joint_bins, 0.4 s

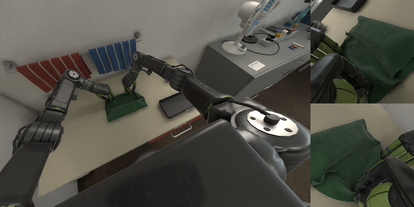R joints 65 13 -61 40 97 -83 -90, 559 -84 795, -1 3 -100, -30 95 3, 0, tips 16 41 123, 23 53 125, 4 51 124, -13 48 122, -28 49 110. L joints 60 10 -45 41 80 -88 -89, 559 76 795, 0 -3 -100, 30 95 -3, 0, tips 15 -46 121, 21 -53 125, 4 -50 124, -13 -48 122, -28 -50 109. Torso joints 392. Base. Head -26 57. Camera 87 -30 1347, 48 -23 -84, -44 -90 0

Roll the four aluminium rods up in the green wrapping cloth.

125 138 130 149 127 133 140 0 128 128 128 128 128 128 128 127 128 128 128 128 128 128 128 122 136 131 150 128 130 140 0 128 128 128 128 129 128 128 129 128 128 129 128 128 128 128 128 128 128 128 128 128
